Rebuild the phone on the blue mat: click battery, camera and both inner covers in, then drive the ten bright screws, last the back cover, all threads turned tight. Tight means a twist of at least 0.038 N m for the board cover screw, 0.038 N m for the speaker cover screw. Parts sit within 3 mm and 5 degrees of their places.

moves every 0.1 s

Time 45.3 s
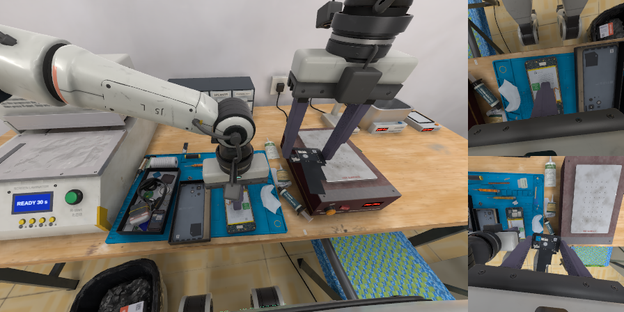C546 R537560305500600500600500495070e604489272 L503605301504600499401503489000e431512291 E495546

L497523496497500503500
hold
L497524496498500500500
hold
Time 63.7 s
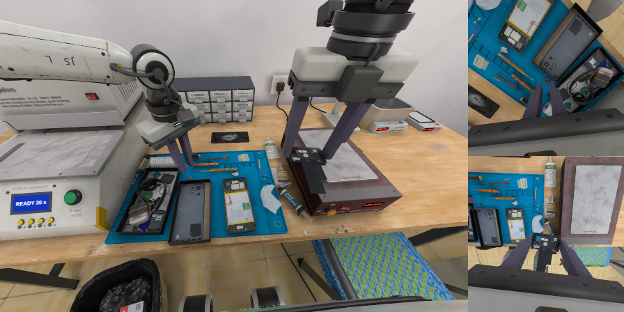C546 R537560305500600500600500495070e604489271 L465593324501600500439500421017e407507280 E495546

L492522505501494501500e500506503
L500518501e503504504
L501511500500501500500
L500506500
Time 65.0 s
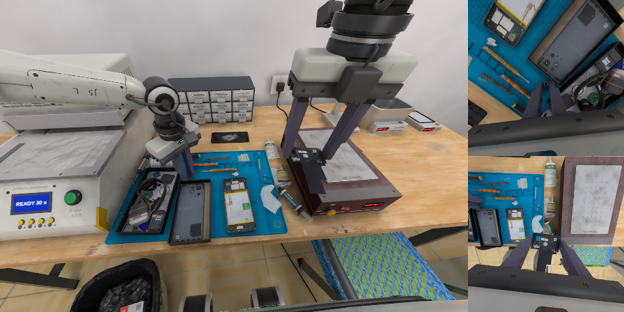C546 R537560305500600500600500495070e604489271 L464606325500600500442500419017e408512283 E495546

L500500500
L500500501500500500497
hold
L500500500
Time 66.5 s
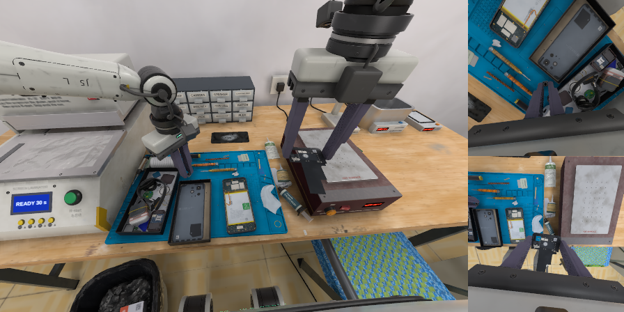C546 R537560305500600500600500495070e604489271 L464601325500600500442500419012e407510282 E495546

L500492501
L500497500
L500499499
hold
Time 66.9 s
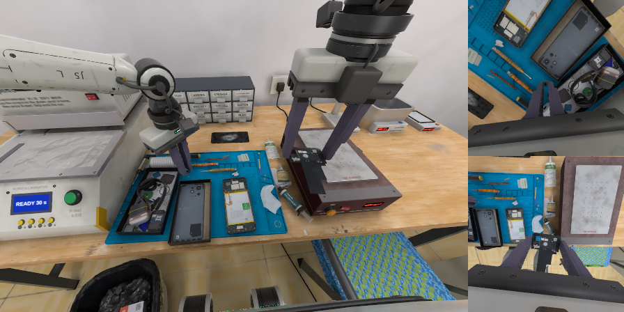C546 R537560305500600500600500495070e604489271 L463598325500600500442500419012e407509281 E495546

hold
L507500499500479500500e508492500
L513500498500458500500e515487501
L515499498500451500500e517487501
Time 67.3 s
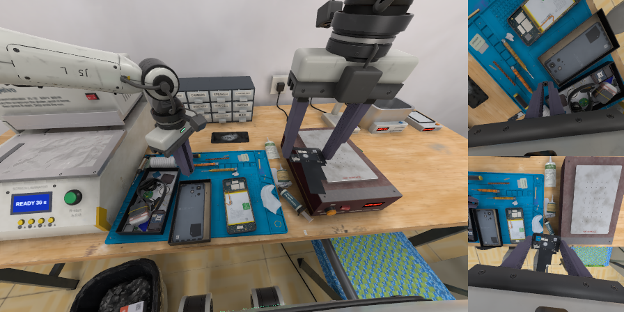C546 R537560305500600500600500495070e604489271 L466598325500600500470500405012e410506281 E495546

L515499497500451500500
L515499497500451500500
L515499497500451500500
L515498497500450500500e521485498
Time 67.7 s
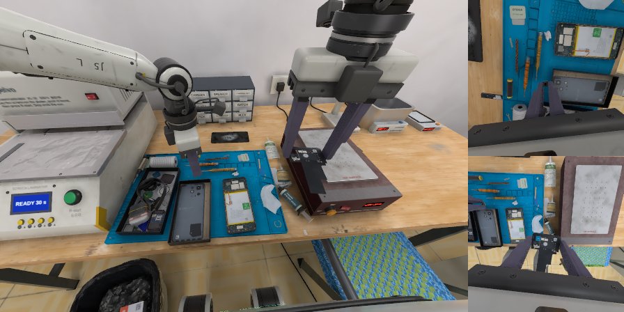C546 R537560305500600500600500495070e604489271 L473598324500600500543500410012e418501282 E495546

L515499497500450500500e518489499
L515499497501451500500e514495501
L515499497500451500500
L514498497500451500500e516494500
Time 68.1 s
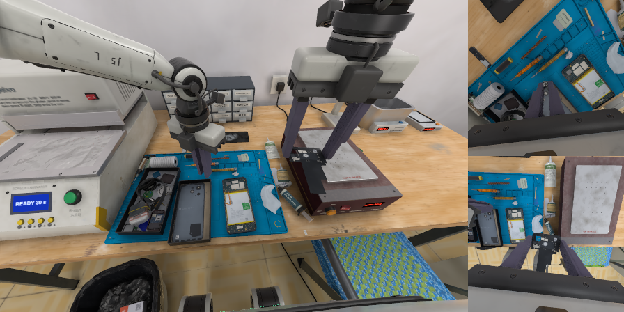C546 R537560305500600500600500495070e604489271 L480597322500600500593500464012e426497282 E495546

L515498497500450500500e514495500
L515499497500450500500e516495500
L515499497500451500500e514496500
L515499497500451500500e516494498
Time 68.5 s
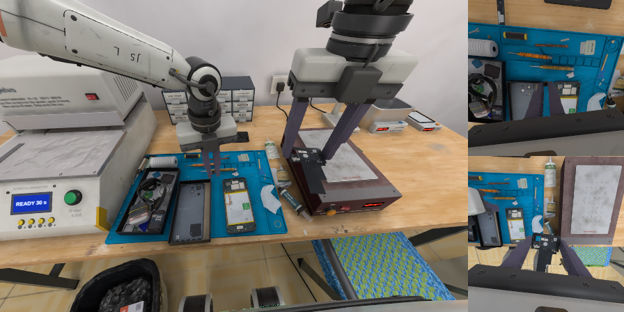C546 R537560305500600500600500495070e604489271 L486597321500600500593500538012e432495282 E495546

L515499497500450500500e516495498
L515499497500450500500e515496498
L515499497500451500500e517495497
L514499497500451500500e515496498
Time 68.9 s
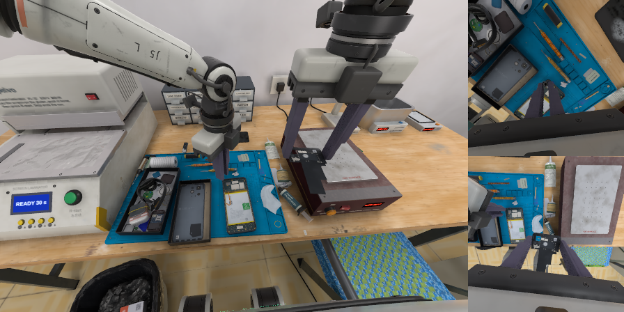C546 R537560305500600500600500495070e604489271 L493596320500600500541500591012e440493280 E495546

L513501497500453500500e516496497
L510506498500465500500e516498497
L507511499500479500500
L503511500500490500500
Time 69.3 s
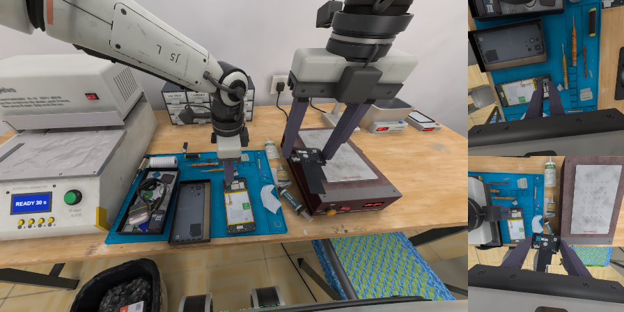C546 R537560305500600500600500495070e604489271 L497598319500600500489500599012e446492280 E495546

L500508500
L500504500
hold
hold
hold
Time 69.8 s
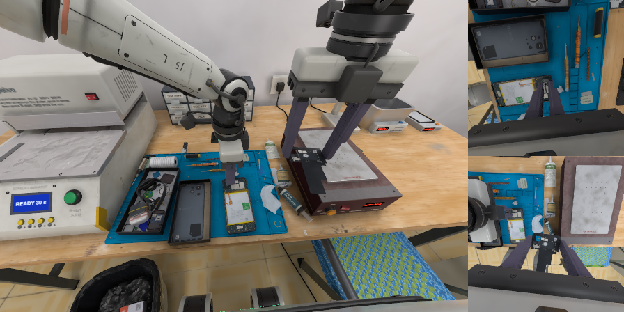C546 R537560305500600500600500495070e604489271 L498601319500600500487500599012e447493280 E495546

L501505500500500500494
L501510501500500500494
L500509501500500500494
L500505501
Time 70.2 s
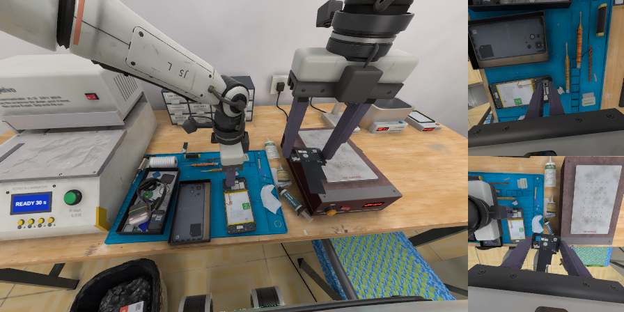C546 R537560305500600500600500495070e604489271 L498604319500600500487500599012e448495281 E495546

L500503500
L500502500
hold
L500500500500500500510
L500500500500500500506
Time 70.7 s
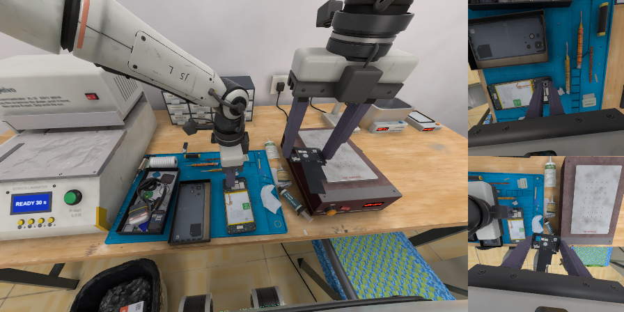C546 R537560305500600500600500495070e604489271 L498605319500600500486500599011e448495282 E495546

hold
hold
hold
hold
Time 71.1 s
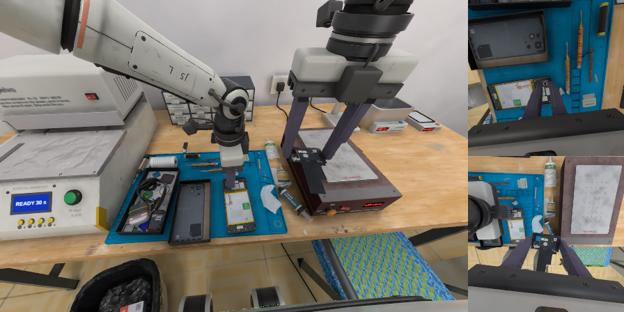C546 R537560305500600500600500495070e604489271 L498605319500600500486500599017e448495282 E495546

L500500500500500500495
L499497500
L498495500
L497497499
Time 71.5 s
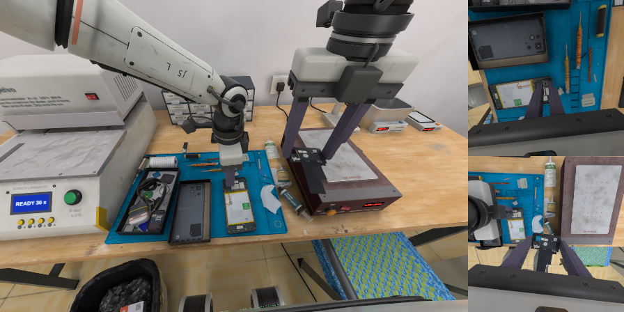C546 R537560305500600500600500495070e604489271 L497603319500600500487500599012e448494281 E495546

L496500499
hold
L498500500
L499500500500500500488
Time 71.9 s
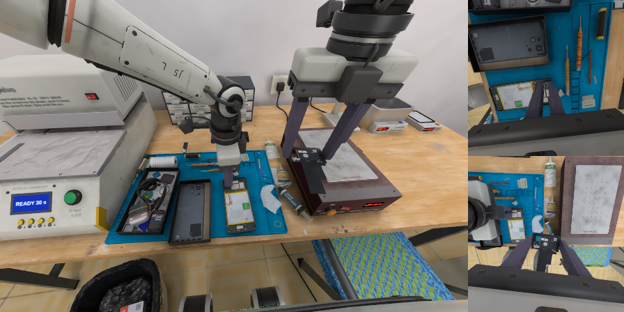C546 R537560305500600500600500495070e604489271 L496604319500600500486500599012e447494281 E495546

L500500500
hold
hold
hold
hold
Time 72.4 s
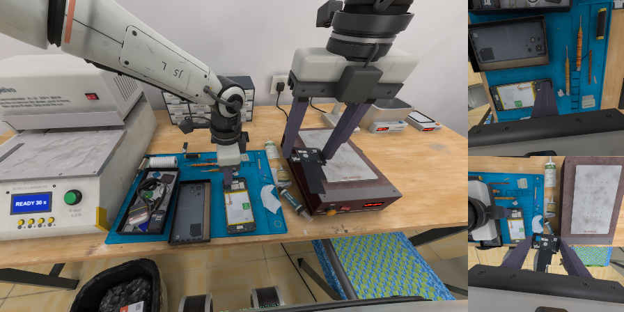C546 R537560305500600500600500495070e604489271 L496604319500600500486500599000e447494281 E495546

hold
L500503500
L500505500
L500505500
hold
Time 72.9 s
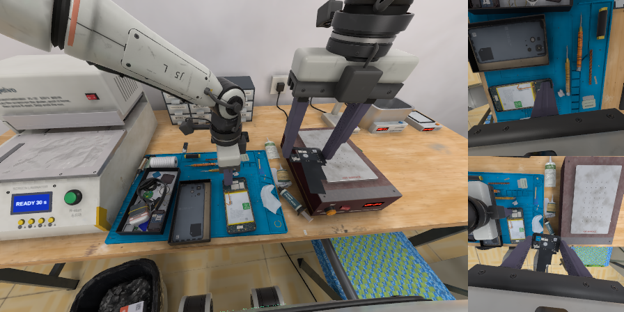C546 R537560305500600500600500495070e604489271 L496604319500600500486500599000e447494281 E495546

L500505500
hold
hold
hold
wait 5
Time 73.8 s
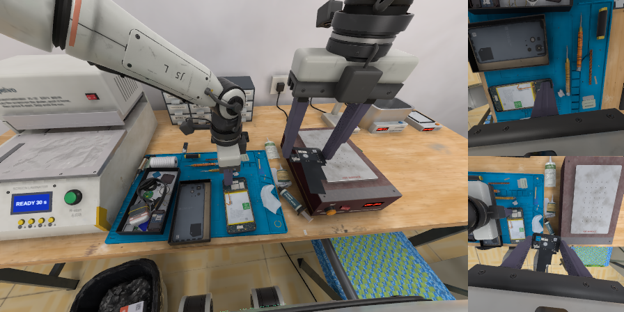C546 R537560305500600500600500495070e604489271 L496604319500600500486500599000e447494282 E495546

hold
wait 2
L499505499
L499505500
hold
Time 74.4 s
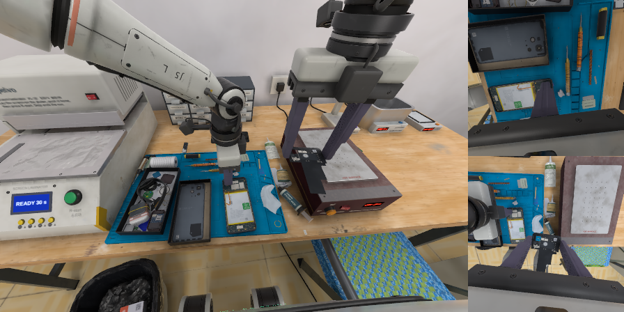C546 R537560305500600500600500495070e604489271 L496604319500600500486500599000e447494281 E495546

hold
L498505500
L498505499
hold
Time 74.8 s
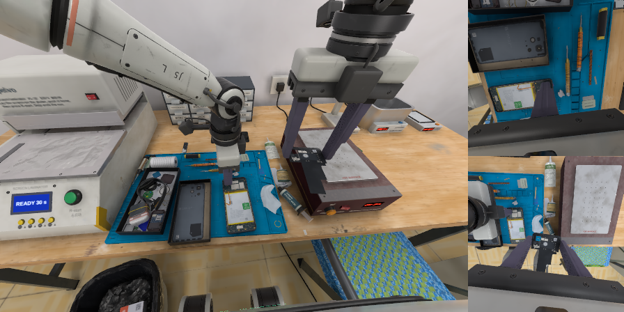C546 R537560305500600500600500495070e604489271 L496604319500600500486500599000e447494281 E495546

L499505498
L500505498
L501505498
hold
L501505499
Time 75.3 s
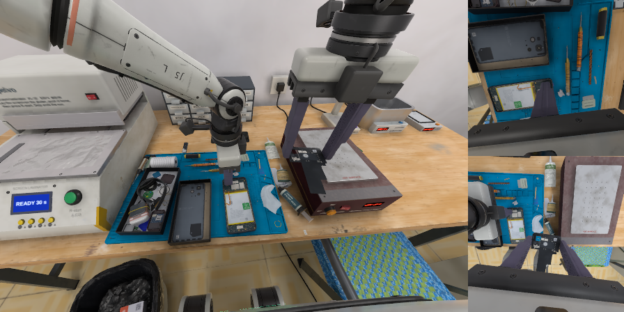C546 R537560305500600500600500495070e604489271 L496604319500600500486500599000e447494281 E495546

L501505500
L500505500
L499505501
L499505500
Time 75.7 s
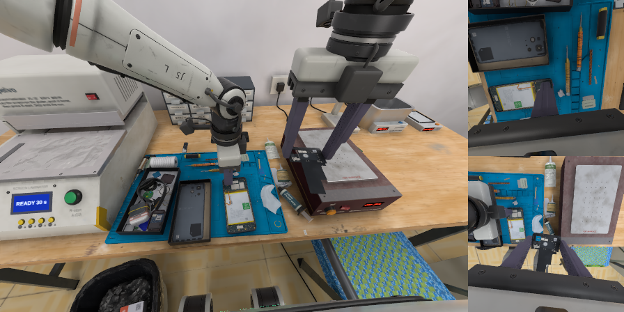C546 R537560305500600500600500495070e604489271 L496604319500600500486500599000e447494282 E495546

L499506499
L499509498
L499513497
L498518497
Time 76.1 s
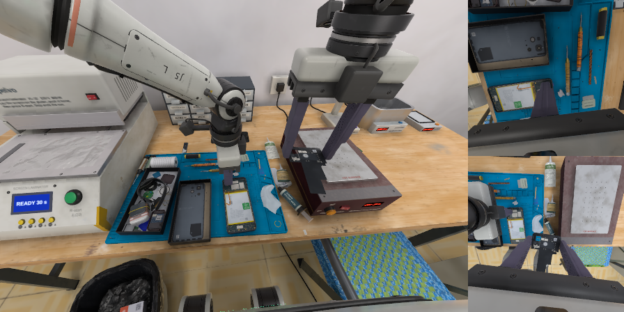C546 R537560305500600500600500495070e604489271 L496605319500600501486499599000e447494282 E495546

L498522496
L497525495
L497527495
L497529495
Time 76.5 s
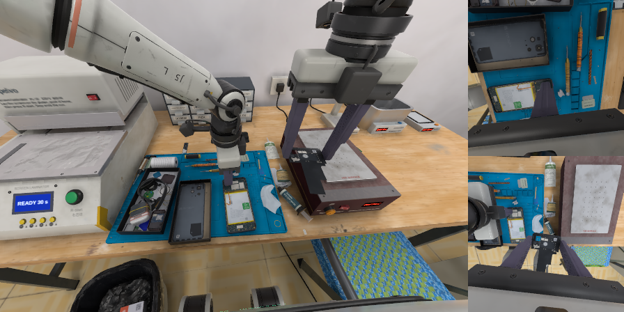C546 R537560306500600501600500495070e604489272 L496605320500600502486498599000e448494282 E495546

hold
R500502503 L500502502499500500510
L500502502500500500505
R500499501
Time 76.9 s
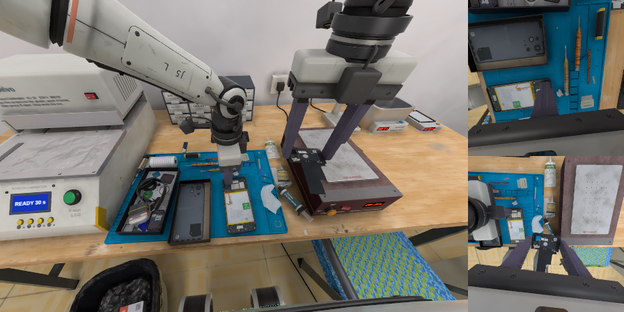C546 R537560305500600500600500495070e604489271 L496604320500600502486498599005e448493280 E495546

hold
hold
hold
hold
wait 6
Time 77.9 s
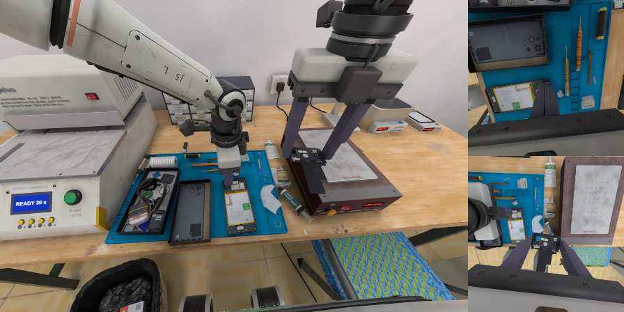C546 R537560305500600500600500495070e604489271 L496605320500600502486498599000e448494281 E495546

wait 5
L499502499
L499503499
L499503499499500500500
L499503500
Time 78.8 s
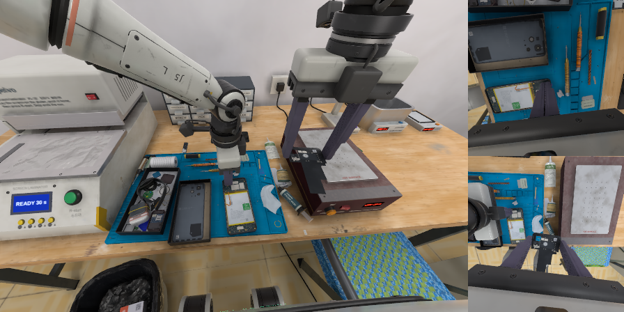C546 R537560305500600500600500495070e604489271 L496605320500600502486498599000e448494281 E495546

L498503500
L498503499
L498503498
hold
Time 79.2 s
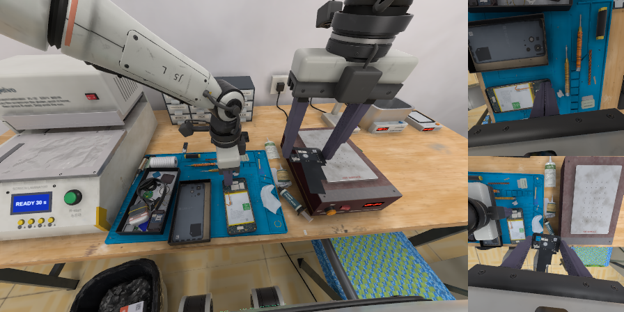C546 R537560305500600500600500495070e604489271 L496605320501600502486498599000e447494281 E495546

L498503497
L499503497
L500503497
hold
L500503498
L500503499
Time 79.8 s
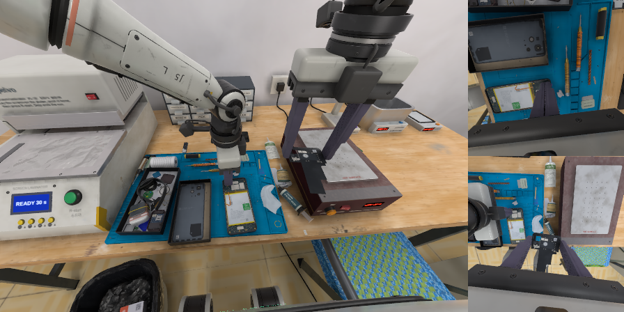C546 R537560305500600500600500495070e604489271 L496605320500600502486498599000e448494281 E495546

hold
L499503500
L499503499
L499504498
L499508498
